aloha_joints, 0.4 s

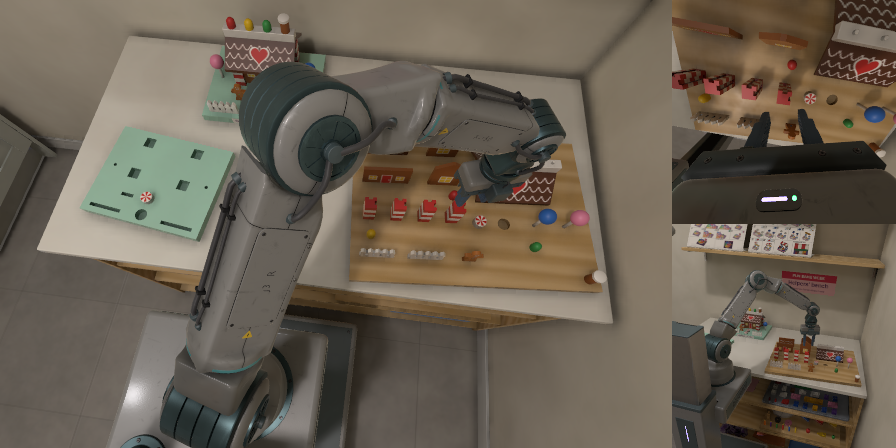R joints 15 43 -43 91 33 59 -86, 466 -380 154, -1 0 -100, 32 -95 0, 39. Torso joints 524. Base. Camera 144 -149 797, 34 5 -94, 13 -99 0
[0.257, 0.759, -0.747, 1.584, 0.568, 1.032, -1.498, 0.36, 0.524, 0.000, 0.000, 0.000]

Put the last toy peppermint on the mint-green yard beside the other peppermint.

[0.409, 0.924, -0.693, 1.417, 0.634, 1.024, -1.583, 0.36, 0.524, 0.000, 0.000, 0.000]
